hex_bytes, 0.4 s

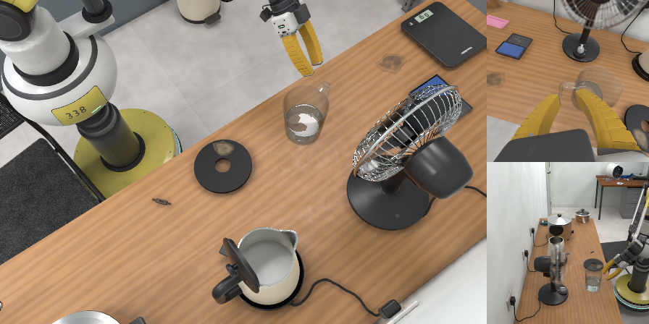R 115 864 658, 42 77 -48, -52 -24 -82, 32. Camera 1036, -7 91 41, 100 8 0

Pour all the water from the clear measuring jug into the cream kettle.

7D664C83D5597529EEB70
